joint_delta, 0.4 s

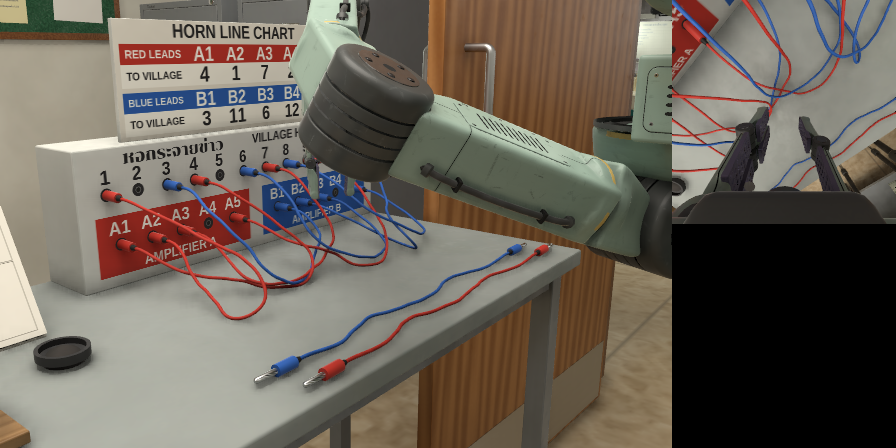R joints -66 108 65 109 -115 -101 -7, 649 37 141, 7 -5 -100, -69 -73 -1, 38. Torso joints 547. Base. Camera 31 766 324, 62 -74 -25, -77 -64 -1

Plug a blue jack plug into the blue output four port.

R564492485607467527492500 T501
